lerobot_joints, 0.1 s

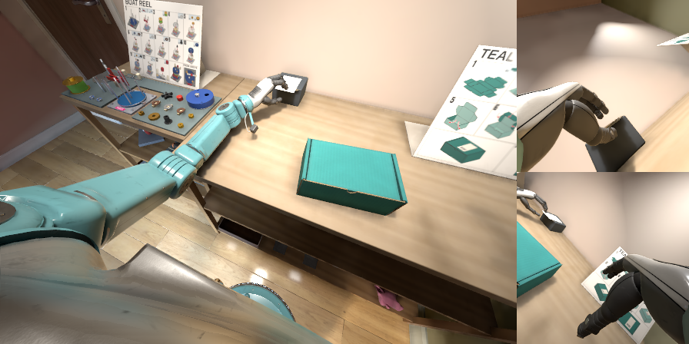R joints 91 92 -62 133 71 -51 36, 501 -329 1002, 33 8 -94, 91 23 34, 96, tips 15 -12 123, 21 106 124, 4 107 125. L joints 56 17 -16 53 135 -30 -108, 783 197 880, 78 -46 -42, -37 21 -91, 30, tips 15 -24 124, 21 -69 125, 5 -69 125. Torso joints 188. Base. Camera 188 29 1230, 53 24 -81, 40 -92 0
{"right_j1.pos": 90.6, "right_j2.pos": 92.5, "right_j3.pos": -62.0, "right_j4.pos": 132.6, "right_j5.pos": 70.8, "right_j6.pos": -50.5, "right_j7.pos": 35.6, "right_grip.pos": 100, "right_thumb_x.pos": 15.0, "right_thumb_y.pos": -12.3, "right_thumb_z.pos": 122.8, "right_index_x.pos": 20.9, "right_index_y.pos": 105.8, "right_index_z.pos": 124.1, "right_middle_x.pos": 4.3, "right_middle_y.pos": 107.0, "right_middle_z.pos": 125.1, "left_j1.pos": 55.8, "left_j2.pos": 16.7, "left_j3.pos": -15.9, "left_j4.pos": 52.6, "left_j5.pos": 134.6, "left_j6.pos": -29.8, "left_j7.pos": -107.9, "left_grip.pos": 31, "left_thumb_x.pos": 15.1, "left_thumb_y.pos": -24.2, "left_thumb_z.pos": 124.2, "left_index_x.pos": 20.8, "left_index_y.pos": -69.4, "left_index_z.pos": 125.3, "left_middle_x.pos": 4.5, "left_middle_y.pos": -69.1, "left_middle_z.pos": 125.2, "t1.pos": 187.7, "forward.pos": 0.0, "left.pos": 0.0, "turn_left.pos": 0.0}

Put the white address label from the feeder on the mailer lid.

{"right_j1.pos": 90.6, "right_j2.pos": 92.4, "right_j3.pos": -62.0, "right_j4.pos": 132.6, "right_j5.pos": 70.8, "right_j6.pos": -50.5, "right_j7.pos": 35.5, "right_grip.pos": 100, "right_thumb_x.pos": 15.4, "right_thumb_y.pos": -11.5, "right_thumb_z.pos": 123.1, "right_index_x.pos": 20.8, "right_index_y.pos": 106.3, "right_index_z.pos": 123.9, "right_middle_x.pos": 4.4, "right_middle_y.pos": 106.8, "right_middle_z.pos": 125.1, "left_j1.pos": 56.8, "left_j2.pos": 16.1, "left_j3.pos": -15.6, "left_j4.pos": 50.5, "left_j5.pos": 134.6, "left_j6.pos": -30.6, "left_j7.pos": -108.7, "left_grip.pos": 30, "left_thumb_x.pos": 15.2, "left_thumb_y.pos": -26.2, "left_thumb_z.pos": 124.2, "left_index_x.pos": 20.8, "left_index_y.pos": -67.4, "left_index_z.pos": 125.3, "left_middle_x.pos": 4.5, "left_middle_y.pos": -67.1, "left_middle_z.pos": 125.2, "t1.pos": 187.7, "forward.pos": -0.1, "left.pos": 0.0, "turn_left.pos": 0.0}
